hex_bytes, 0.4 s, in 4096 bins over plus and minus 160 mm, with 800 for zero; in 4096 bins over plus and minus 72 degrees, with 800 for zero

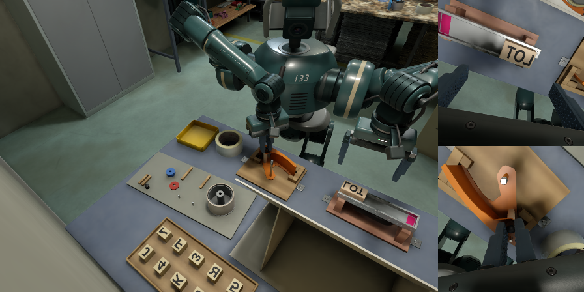R 102 583 579, 1 100 -1, -96 0 -28, 11. L 319 502 414, 0 100 0, -87 0 49, 110. Base. Camera 1513, -5 70 71, 100 7 0

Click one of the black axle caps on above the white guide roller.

8047FF85A800800800FF3800800800800800800000800800800
